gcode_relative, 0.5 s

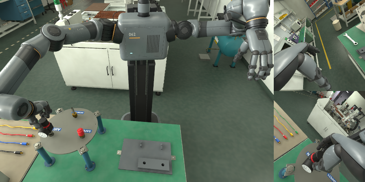R 530 -471 256, 0 1 -100, -100 -8 0, 42, tips 16 17 124, 26 76 125, 6 76 124, -13 41 67. L 498 340 471, 0 0 -100, -100 0 0, 96, tips 17 13 122, 29 -106 123, 6 -107 125, -18 -107 121. Base. Camera 989 -85 802, -76 3 -65, 5 100 -1

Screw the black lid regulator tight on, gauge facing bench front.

T1 G91 G1 X1.9 Y1.6 Z-0.1 A-0.2 B-0.1 C54.7 S42.7
